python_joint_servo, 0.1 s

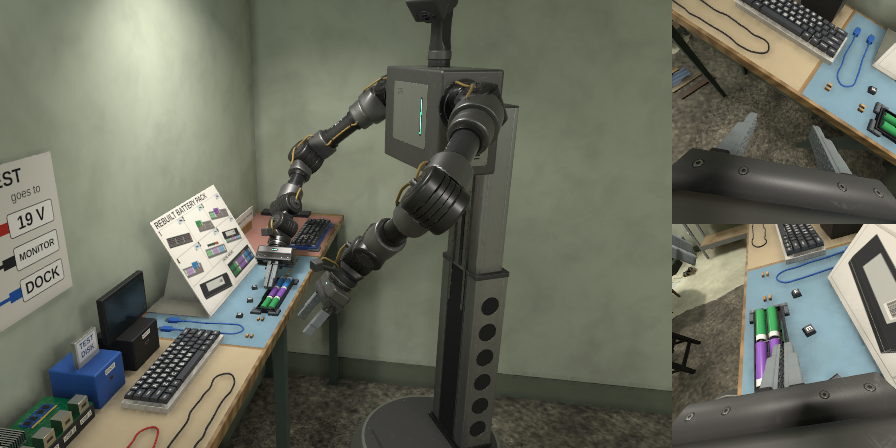R joints 48 30 -95 82 -7 -6 -125, 535 -59 37, 37 70 -61, 89 -46 0, 4. L joints 65 47 -120 111 -1 -56 -73, 503 270 79, 64 -6 -77, -9 -100 0, 73. Torso joints 930. Base. Camera 773 1378 703, -28 -91 -31, -96 30 0
right.servo_j([0.844, 0.531, -1.666, 1.436, -0.125, -0.104, -2.184])
right.gripper.move(0.004)
left.servo_j([1.130, 0.822, -2.098, 1.940, -0.012, -0.980, -1.277])
left.gripper.move(0.073)
torso.move(0.930)
base.move(0.000, 0.000, 0.000)

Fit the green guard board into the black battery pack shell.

right.servo_j([0.844, 0.529, -1.666, 1.434, -0.125, -0.104, -2.184])
right.gripper.move(0.014)
